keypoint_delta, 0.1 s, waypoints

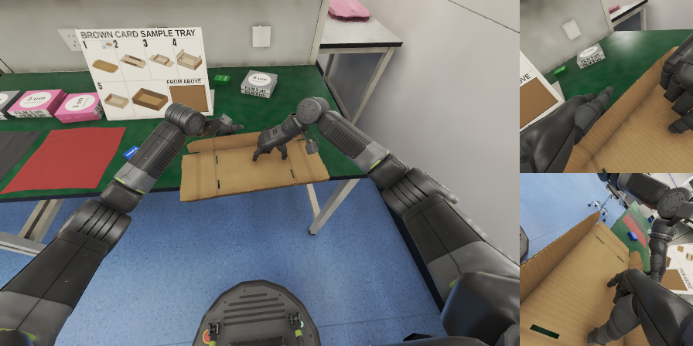R 39 514 427, -2 99 13, -100 -1 -10, 61, tips 15 -6 124, 15 97 126, 6 44 73, -10 40 65, -21 39 59. L -105 512 486, 24 97 -5, -19 0 -98, 0, tips 64 -96 80, 23 -81 105, 5 -84 111, -13 -78 105, -32 -68 91. Base. Head -6 46. Camera 529, 1 82 58, 100 -2 0

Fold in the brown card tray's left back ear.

R504516500493500497502499500t500502501i500502500m500500500r500500499l500500500 L441502492498499498499499498t500500499i500500500m500500500r500501500l500500500 B500500500 E499500
